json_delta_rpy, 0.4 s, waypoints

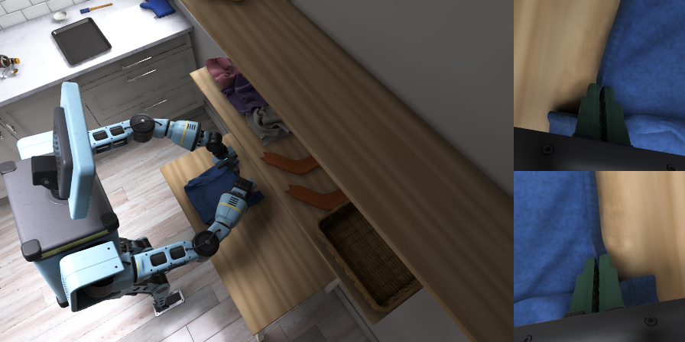R 636 -60 827, 21 32 -92, 98 1 22, 3. L 646 72 826, 21 -30 -93, -98 0 -22, 3. Base. Camera 322 -699 2236, 26 43 -87, 85 -53 -1

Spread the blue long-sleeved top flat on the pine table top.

{"right": {"position": {"x": 35.7, "y": 0.7, "z": -0.9}, "rotation": {"roll": 0.0, "pitch": -10.7, "yaw": -0.4}, "grip": 0.00}, "left": {"position": {"x": 35.5, "y": 0.3, "z": -1.5}, "rotation": {"roll": -0.1, "pitch": -10.6, "yaw": 0.0}}, "base": {"forward": -0.1, "left": 0.0, "turn_left": 0.0}}
